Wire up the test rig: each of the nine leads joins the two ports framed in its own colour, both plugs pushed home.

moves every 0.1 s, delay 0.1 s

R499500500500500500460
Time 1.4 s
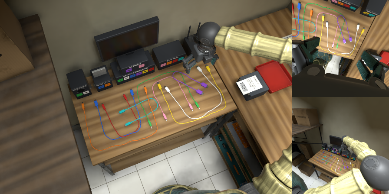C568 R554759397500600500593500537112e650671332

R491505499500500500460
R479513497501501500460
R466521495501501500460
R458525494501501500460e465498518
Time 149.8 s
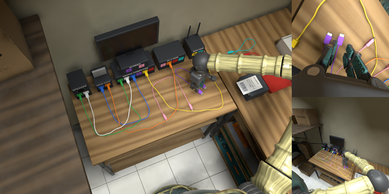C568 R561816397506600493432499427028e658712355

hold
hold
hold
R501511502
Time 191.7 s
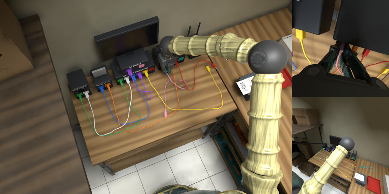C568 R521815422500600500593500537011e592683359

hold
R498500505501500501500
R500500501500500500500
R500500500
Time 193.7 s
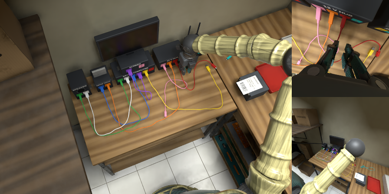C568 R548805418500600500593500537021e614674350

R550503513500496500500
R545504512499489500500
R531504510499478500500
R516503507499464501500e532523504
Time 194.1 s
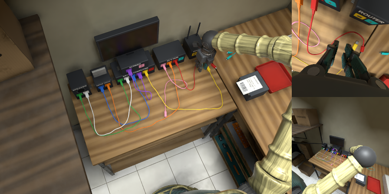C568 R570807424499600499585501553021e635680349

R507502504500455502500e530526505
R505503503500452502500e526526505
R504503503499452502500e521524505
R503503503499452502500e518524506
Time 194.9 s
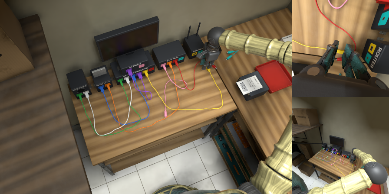C568 R575810427498600494468506595021e651698353

R503503503499452502500
R502503502499451502500e508517503
R502503502499452503500
R503502503499452503500
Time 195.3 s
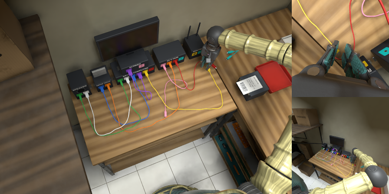C568 R576811428501600491409504542021e655708355

R502502503499452502500
R501502503500452502500e503511503
R502502503499452502500
R504503503499452502500
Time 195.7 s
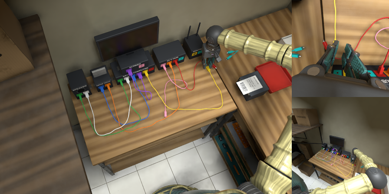C568 R577812429504600492402502480021e656711356

R507506508499463502500e504512502
R514510517500481501500e503515504
R515510518
R508506510
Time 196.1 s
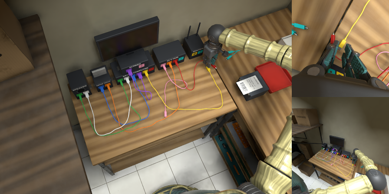C568 R582816435505600493420500440021e657716357

hold
hold
hold
hold
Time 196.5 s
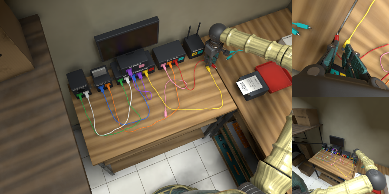C568 R583816436505600493420500441021e657717358

R507504501503504502504
R514509502506507504500
R515514501505506504500
R509518501503503502500
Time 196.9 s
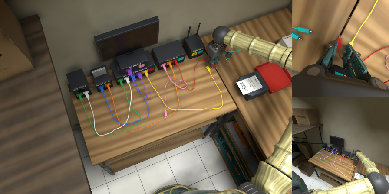C568 R587820437501600498416500446025e662719355

R500517503
R496511503501501500500
R497505502
hold
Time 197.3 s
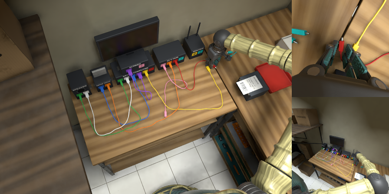C568 R587826438500600500415500448025e661721356

hold
R499500500500500500475
hold
hold
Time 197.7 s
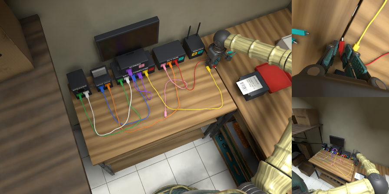C568 R587826438500600500415500448010e661721356

R500499499
hold
hold
hold
R500484498
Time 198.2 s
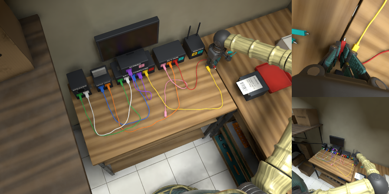C568 R587826438500600500415500448011e662721356

R501469495e509491491
R503459485e517489484
R504459475500503500500e522487479
R500463469499519500500e520486479
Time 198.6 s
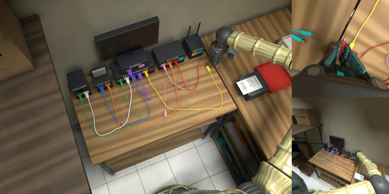C568 R588815435500600500415500448011e666718352

R493469466498535501500e515486482
R489473464498543501500e512486484
R487473463498544501500e511485484
R482473462499544501500e506483486
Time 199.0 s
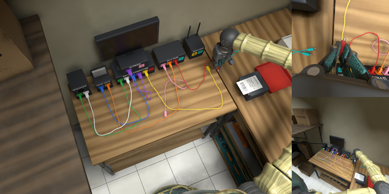C568 R586801421498600500401498488011e673712343

R476476463499544501500e501481489
R469478465498544501500e493477494
R464481467498543501500e486473498
R461484468499543501500e480471500
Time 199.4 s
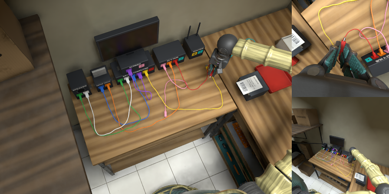C568 R576790405496600501414496551011e674704338

R460486469499542502500
R459490474499542502500
R456495479499543502500e461467505
R452503485499544502500e453468509
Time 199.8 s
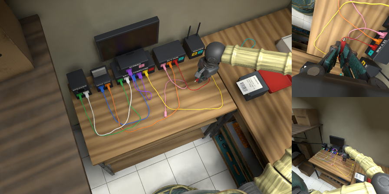C568 R560784393495600503461496592011e664690338

R450510490499545502500e445470512
R450515495499544502500e438472513
R450520499499543502500e433477513
R453523501499542502500e433482512
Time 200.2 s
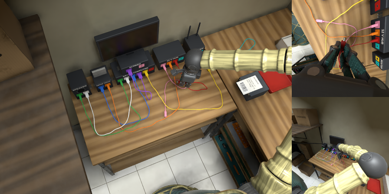C568 R536789388495600505534497594011e633674344

R457527502500542502500e432486510
R464532504500541502500e435491508
R469539507500541502500e434497508
R473534518500532501500e446507512
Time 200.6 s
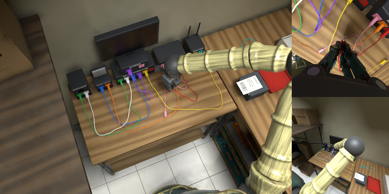C568 R519801389497600506582499557011e604670348

R475522534500516501500e464518518
R479512541e480523519
R484508538e487523517
R488510529e490519514
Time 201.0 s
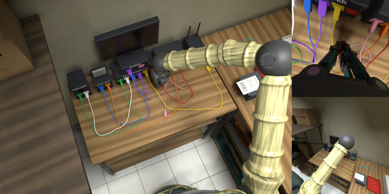C568 R510810401497600506593500537011e594676354

R492513519e490515511
R496513510e493510507
R499508504501500500500e497505503
hold
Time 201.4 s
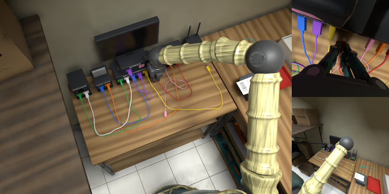C568 R506815410497600506593500537011e590683359

hold
R498499503
R497500506
R497501507
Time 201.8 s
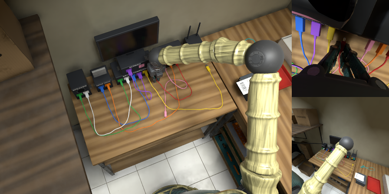C568 R506815411497600507593500537011e589683359

R497501507
R496500508
R496499510501500500500
R494498513501500500500
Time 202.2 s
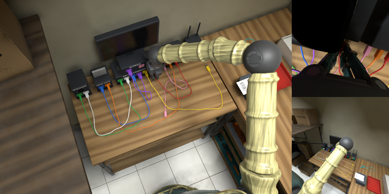C568 R505816414496600509593501538011e588685360

R494497514500501499500
R494496513
R495496511
R497496506493501497500
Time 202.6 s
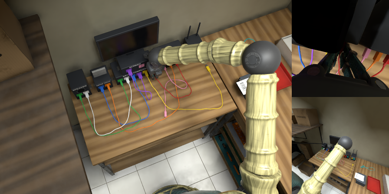C568 R504816415494599514592500539011e587683359

R499495501492501496500
R499496501
R498496502493502497500
hold
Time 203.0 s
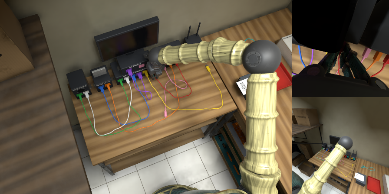C568 R504816414495599512592500539011e587683359

hold
R499498502497501501500e510509506
R499499500498501505500e518508505
R500499500497501507500
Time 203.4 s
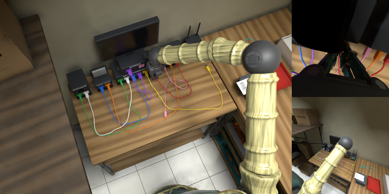C568 R504816414495599511593501538011e588684360

R500498501496500508500
R499498503496500504500
R497497506497500501500
R496498509
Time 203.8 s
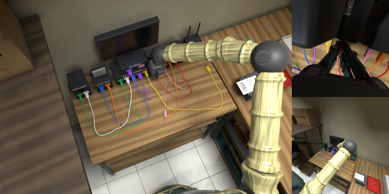C568 R504816415487599504592511537011e597690363

R495498511502500501500
hold
hold
R498498504501500500500
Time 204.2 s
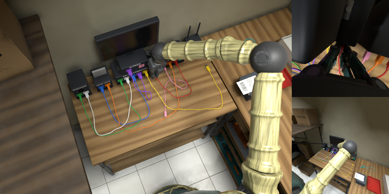C568 R504816416487599503592511537011e596690363

R500498500500500500500
R500499499
hold
R500499499
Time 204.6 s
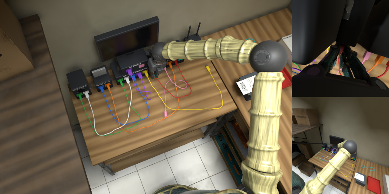C568 R504816416487599503592511537011e596690363

R500498499500500500500
R500499499500500500510
R500499499500500500508
hold
hold
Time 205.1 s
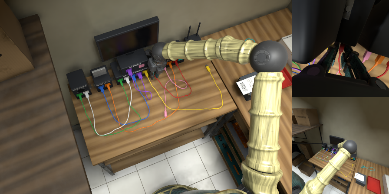C568 R504815415487599503592511537019e597690363

R500498499
R500491498
R501484495
R506483485500499500500e512488493
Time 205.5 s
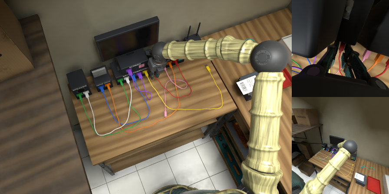C568 R504814415487599503592511537019e597689363

R509487476500494500500e517487492
R509493474501478499500e521498497
R506498477502462499500e524510503
R505501479502455499500e524515506
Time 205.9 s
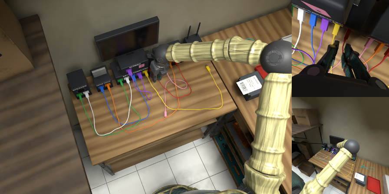C568 R507808407487599502586510551019e604685360

R505500479503453499500e522515506
R505499477503453499500e520515506
R505500477502454499500e518514505
R506500477502453499500e515513504
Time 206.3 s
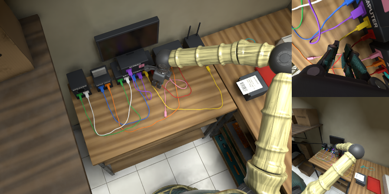C568 R510808396489599498525505597019e615692363

R506500477503454499500e513512503
R505500477503453499500e512511503
R505500477502454499500e509509503
R506500478502453498500e509508502
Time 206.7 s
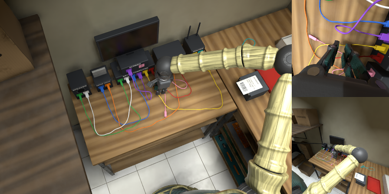C568 R512809387493600496465501594019e619696363

R506500477503453499500e508508502
R505500477503453499500e507506501
R505500478502454499500e506506501
R504503480502457499500e505507502
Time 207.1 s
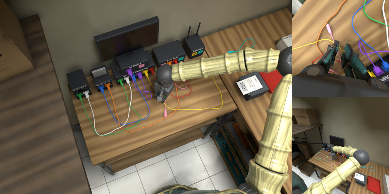C568 R515809378498600498413499549019e623699364

R505507481502463499500e503506502
R505516481501477499500e500507504
R504523483e497509505
R502517490
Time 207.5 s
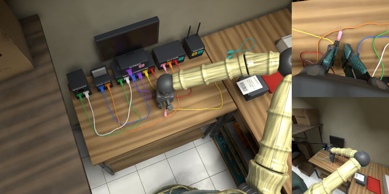C568 R517814368500600500400500498019e624703366

hold
hold
hold
hold
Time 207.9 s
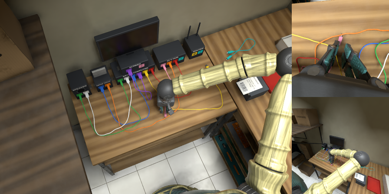C568 R517816366500600500400500498019e624703366

hold
hold
R504510500500501500500
R507520501500502500500
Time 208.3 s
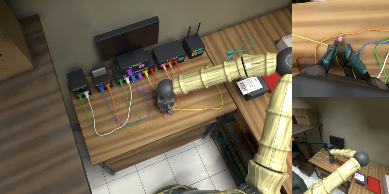C568 R517817367500600500400500498019e624703366

R506521501
R502516501e499509504
R500508500e499507503
hold
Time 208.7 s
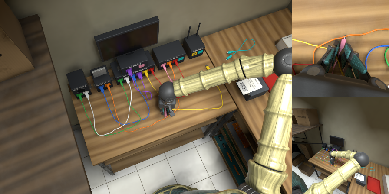C568 R519825367500600500400500500019e623707368

R500502499500500500481
hold
hold
R499501500
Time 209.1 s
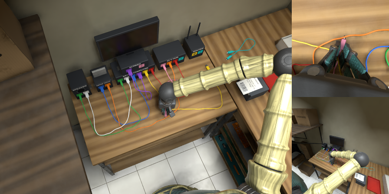C568 R520825367501600500400501500011e623707368

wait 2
R499494506
R498486511500501501500
R494475510500507501500
R491467505500514500500e499484493
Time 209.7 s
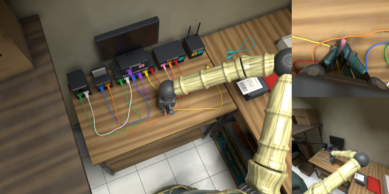C568 R519822369500600500400500501011e624706367

R488470502500528499500e492481493
R486477502500541499500e486479494
R485481502500547499500e483479494
R485481503501548500500e482477492
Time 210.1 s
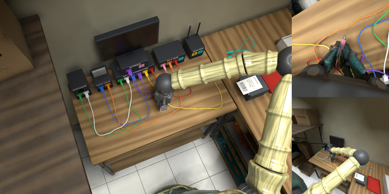C568 R514809371500600500412500548011e619696364

R485482505501548500500e481477491
R485482507500548500500e480477490
R485485511500549500500e479478490
R486487513500548500500e479480491
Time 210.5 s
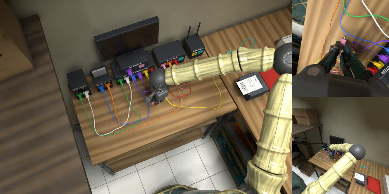C568 R508802373500600500458500591011e613688360

R487487517500548500500e479481491
R488489520500548500500e478483491
R488489523501548499500e476484490
R488490523501547499500e475484490
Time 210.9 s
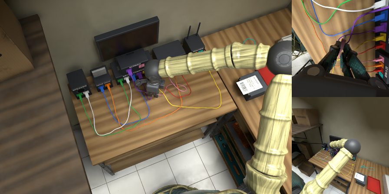C568 R502797381500600499529501596011e604680356

R488491523501548500500e474484489
R488492523501546500500e474486490
R490497528500533500500
R490501535500520500500
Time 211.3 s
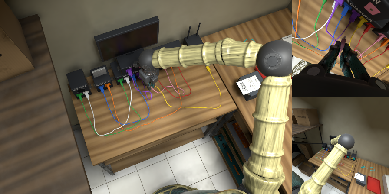C568 R497793392500600500587500549011e591674352

R492506532500509500500
R493507524
R496504512
hold
